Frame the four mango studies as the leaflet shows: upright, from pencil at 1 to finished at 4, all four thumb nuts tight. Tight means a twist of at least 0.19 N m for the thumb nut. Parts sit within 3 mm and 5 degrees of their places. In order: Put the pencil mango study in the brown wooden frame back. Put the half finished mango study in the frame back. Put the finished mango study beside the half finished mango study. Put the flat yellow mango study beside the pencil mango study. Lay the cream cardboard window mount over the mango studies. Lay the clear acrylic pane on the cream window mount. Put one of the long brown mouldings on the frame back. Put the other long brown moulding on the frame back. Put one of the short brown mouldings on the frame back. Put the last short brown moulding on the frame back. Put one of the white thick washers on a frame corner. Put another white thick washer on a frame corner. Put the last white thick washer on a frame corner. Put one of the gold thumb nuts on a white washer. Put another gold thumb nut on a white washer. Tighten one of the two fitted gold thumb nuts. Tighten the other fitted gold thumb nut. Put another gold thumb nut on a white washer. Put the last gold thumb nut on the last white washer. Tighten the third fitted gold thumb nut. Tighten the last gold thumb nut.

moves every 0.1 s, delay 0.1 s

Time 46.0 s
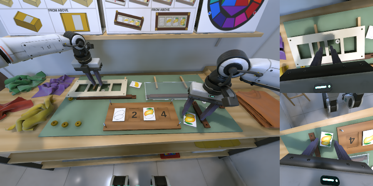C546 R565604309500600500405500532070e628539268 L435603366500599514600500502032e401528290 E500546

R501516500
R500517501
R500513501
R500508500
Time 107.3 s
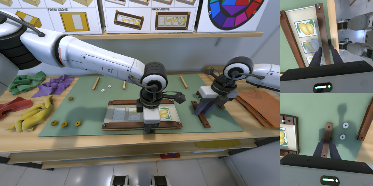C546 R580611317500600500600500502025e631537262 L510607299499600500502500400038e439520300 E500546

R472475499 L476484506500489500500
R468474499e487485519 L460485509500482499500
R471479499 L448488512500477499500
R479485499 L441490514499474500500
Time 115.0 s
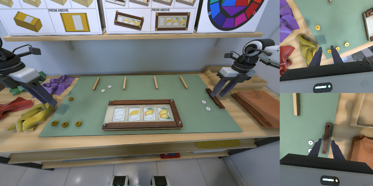C546 R616607344500600500600500502043e626536270 L400589317500600500596500472038e369528249 E500546

R499513500
R500509500
R500505500
hold
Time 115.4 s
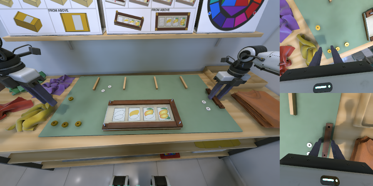C546 R615612345500600500600500502043e626538271 L400589317500600500596500472038e369528249 E500546

hold
R500500500500500500493
hold
hold
hold
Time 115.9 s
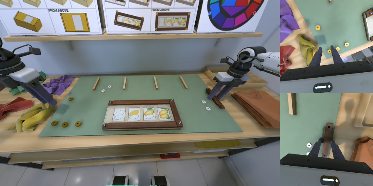C546 R615613345500600500600500502036e626538271 L400589317500600500596500472038e369528249 E500546

R500500500500500500493
hold
R500499500500500500493
hold
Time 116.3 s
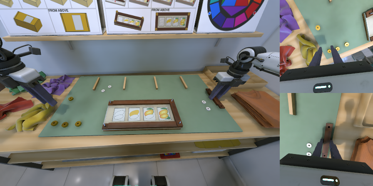C546 R615613345500600500600500502025e626538271 L400589317500600500596500472038e369528249 E500546

R500500500500500500493
hold
R500500500500500500493
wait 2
R495495499
R486490497
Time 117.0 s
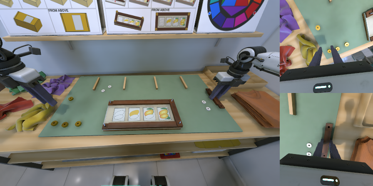C546 R615613345500600500600500502025e626538271 L400589317500600500596500472038e369528249 E500546

R468486493
R450484490
R440483488
R437484487e490490512
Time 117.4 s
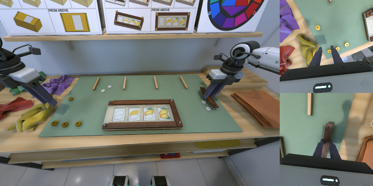C546 R599606341501600501600499502025e626536271 L400589317500600500596500472038e369528249 E500546

R437485487e486489516
R438485487e483489518
R437485487
R436486487
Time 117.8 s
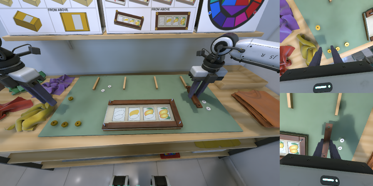C546 R572599336501600500600499502025e620531277 L400589317500600500596500472038e369527249 E500546

R435489487
R436494487
R435498486 L500500500
R436501486
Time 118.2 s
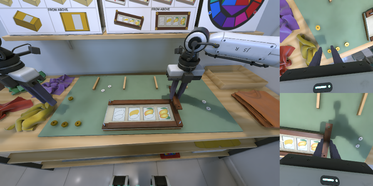C546 R543595330501600500600499502025e608528287 L400589317500600500596500472038e369527249 E500546

R436502487e456494522
R435502488
R435502487
R436502487
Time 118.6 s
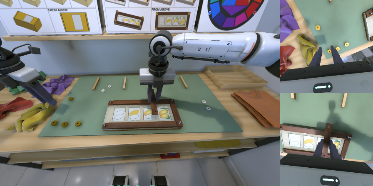C546 R515596324501600500600499502025e588526297 L400589317500600500596500472038e369527249 E500546

R438502487
R439502487
R441502488
R445501489
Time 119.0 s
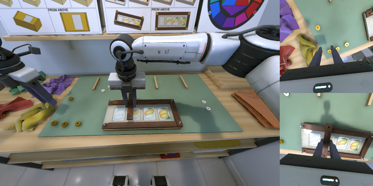C546 R488597319501600499600499502025e564526302 L400589317500600500596500472038e369527249 E500546

R454501491
R465501494
R478501496
R488500498
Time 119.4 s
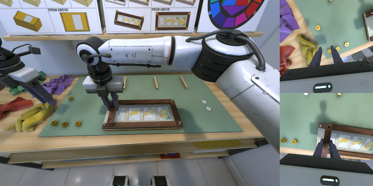C546 R470598315501600500600499502025e544527300 L400589317500600500596500472038e369527249 E500546

R495500499
hold
R500500500
hold
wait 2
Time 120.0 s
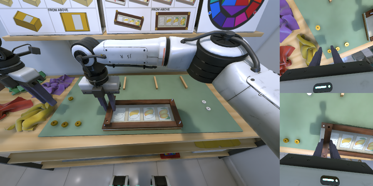C546 R468598315500600500600500502025e541528299 L400589317500600500596500472038e369527249 E500546

hold
R495500500
R490500500
R488500500
R489500501501499500500
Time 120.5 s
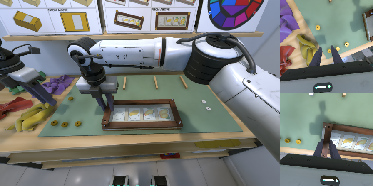C546 R465598315500600500600500502025e539528298 L400589317500600500596500472038e369527249 E500546

R493502501
R498505500
R500509500
R500512500
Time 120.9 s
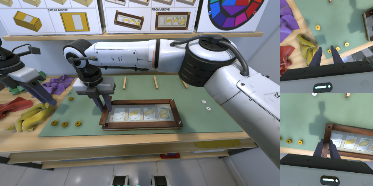C546 R463599315500600501600500503025e536529297 L400589317500600500596500472038e369527249 E500546

R499514500
R499514500
R499513500
R499510500
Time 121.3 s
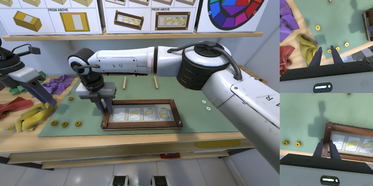C546 R463605315500600501600500503025e535532298 L400589317500600500596500472038e369527249 E500546

R499506500
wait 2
R499501500500500500514
R499501500500500500513
hold
